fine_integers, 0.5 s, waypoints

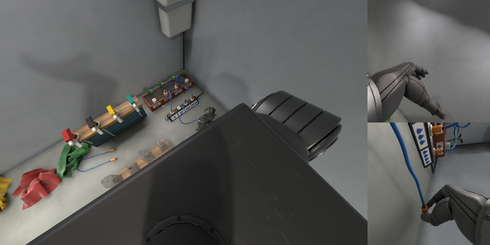R 313 -415 46, -21 -66 -72, 93 -37 7, 4, tips 12 26 104, 13 48 106, 6 37 54, -8 34 49, -18 34 44. L 434 281 710, 77 -56 -31, -60 -80 -3, 81, tips 13 10 103, 18 -89 104, 3 -89 105, -11 -90 102, -24 -88 86. Base. Head -34 66. Camera 101 -33 783, 34 -23 -91, -56 -83 0
31294,-41478,4554,21259,13935,-7987,389,1238,2623,10414,1329,4817,10565,566,3726,5436,-820,3440,4919,-1779,3378,4444,43418,28117,70985,21680,-7462,15984,8060,1262,1030,10331,1775,-8899,10427,333,-8948,10526,-1056,-9013,10209,-2366,-8787,8574,0,0,0,-5935,11476

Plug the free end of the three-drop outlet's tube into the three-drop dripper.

33019,-41588,10781,23120,14540,-5772,0,1335,4031,10014,1533,3400,10061,566,3726,5336,-819,3564,4699,-1806,3470,4254,43451,28117,70978,21680,-7459,15979,8060,1261,1028,10332,1775,-8898,10428,333,-8947,10526,-1057,-9014,10208,-2367,-8786,8575,14,-2,2,-5932,11474
